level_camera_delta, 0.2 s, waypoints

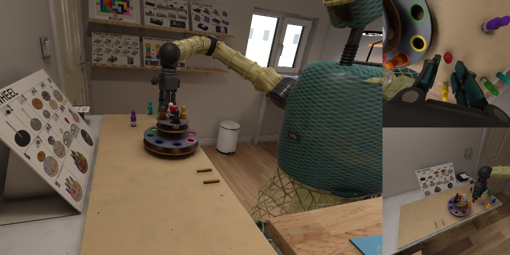R -81 289 909, 0 100 0, -50 0 86, 35. Camera 1282, 4 38 93, 100 -9 0

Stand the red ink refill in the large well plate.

R501512500501500500500
